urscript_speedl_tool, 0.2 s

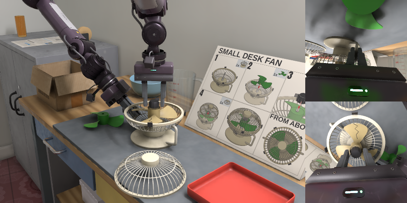R 5 348 884, 0 100 0, -100 0 6, 40. L -55 421 962, 67 71 -23, 32 1 95, 8. Base. Camera 483, 0 36 93, 100 0 0

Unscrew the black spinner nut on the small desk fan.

speedl(in_tool([0.000, -0.001, -0.002, -0.01, -0.03, 0.66]), a=5) # right
rq_move(255) # right
speedl(in_tool([0.000, 0.000, 0.000, 0.00, 0.00, 0.00]), a=5) # left
rq_move(255) # left
set_base([0.000, 0.000, 0.00])
